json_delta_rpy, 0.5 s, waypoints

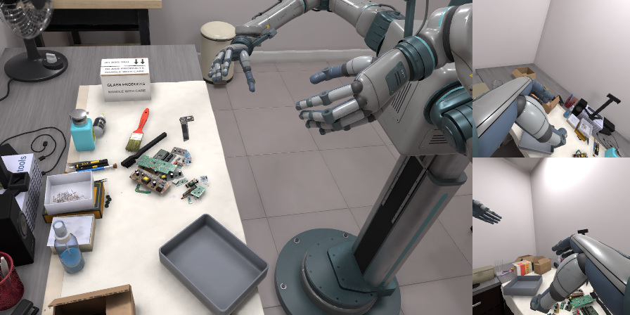R 507 -100 236, -4 89 -45, 76 32 56, 93, tips 15 -10 122, 21 103 119, 4 105 123, -13 105 119, -28 102 98. L 467 269 450, 72 -45 -53, -49 -87 7, 64, tips 15 -7 122, 21 -87 123, 4 -87 123, -12 -88 119, -28 -89 104. Camera 681 727 766, -17 -71 -69, -99 15 8

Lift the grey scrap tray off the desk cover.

{"right": {"position": {"x": 47.6, "y": 28.8, "z": -30.0}, "rotation": {"roll": -7.8, "pitch": 7.0, "yaw": -15.7}}, "left": {"position": {"x": 16.0, "y": -2.7, "z": -81.4}, "rotation": {"roll": 14.5, "pitch": 13.4, "yaw": -1.7}, "grip": 0.43, "thumb": {"thumb_x": 1.1, "thumb_y": -19.7, "thumb_z": -2.0}, "index": {"index_x": 0.0, "index_y": 15.9, "index_z": 0.0}, "middle": {"middle_x": 0.0, "middle_y": 13.0, "middle_z": -1.0}, "ring": {"ring_x": 0.0, "ring_y": 8.6, "ring_z": 0.2}, "little": {"little_x": -0.2, "little_y": 7.7, "little_z": 2.1}}}
